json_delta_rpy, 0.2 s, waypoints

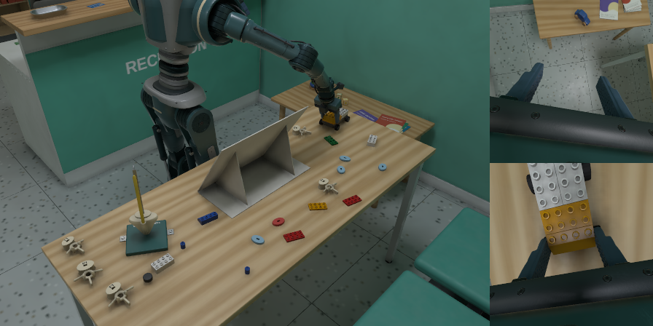R 526 -396 51, 39 3 -92, 12 -99 2, 63. L 615 262 370, 49 -20 -85, -37 -93 1, 78. Base. Camera -882 -1321 1006, 55 58 -59, 73 -69 0

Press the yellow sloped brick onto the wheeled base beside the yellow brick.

{"right": {"position": {"x": -10.2, "y": -1.0, "z": -11.8}, "rotation": {"roll": -0.1, "pitch": 2.1, "yaw": 0.0}, "grip": 0.48}, "left": {"position": {"x": 2.7, "y": -2.2, "z": -0.6}, "rotation": {"roll": 0.2, "pitch": 0.2, "yaw": 0.0}}, "base": {"forward": 0.1, "left": 0.0, "turn_left": 0.0}}
